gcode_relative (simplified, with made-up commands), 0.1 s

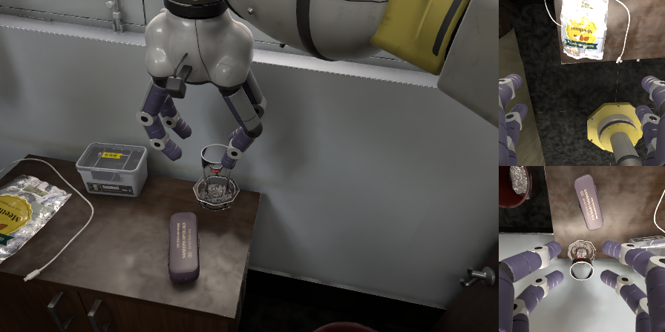R 924 -248 213, 14 -2 -99, 13 99 0, 70, tips 30 -47 234, 29 48 234, -29 48 235, -29 -48 235. L 769 194 278, 0 0 -100, -21 -98 0, 202, tips 29 117 235, 29 -117 235, -29 -117 235, -29 117 235. Camera 409 -320 575, 78 -1 -62, 4 -100 7

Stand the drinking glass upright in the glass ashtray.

T1 G91 G1 X-1.0 Y0.2 Z-0.5 A0.0 B0.0 C0.0 S69.8
T2 G91 G1 X0.1 Y-0.2 Z0.0
